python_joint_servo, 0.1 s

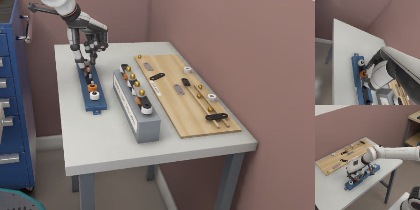R joints -16 -14 128 12 39 -61, 483 176 904, 9 -13 -99, 66 75 -5, 20, tips 21 37 176, 21 97 178, 9 59 102, -14 57 92, -30 55 83. Torso joints 364. Base. Camera 373 -928 1392, 28 81 -51, 96 -28 8
arm.servo_j([-0.283, -0.242, 2.242, 0.201, 0.682, -1.057])
arm.gripper.move(0.020)
arm.move_thumb(0.021, 0.037, 0.176)
arm.move_index(0.021, 0.097, 0.178)
arm.move_middle(0.009, 0.059, 0.102)
arm.move_ring(-0.014, 0.057, 0.092)
arm.move_little(-0.030, 0.055, 0.083)
torso.move(0.364)
base.move(0.000, 0.000, 0.000)

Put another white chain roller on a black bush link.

arm.servo_j([-0.272, -0.183, 2.152, 0.117, 0.691, -0.860])
arm.move_thumb(0.021, 0.036, 0.176)
arm.move_index(0.021, 0.095, 0.178)
arm.move_middle(0.009, 0.060, 0.104)
arm.move_ring(-0.014, 0.057, 0.093)
arm.move_little(-0.030, 0.056, 0.084)
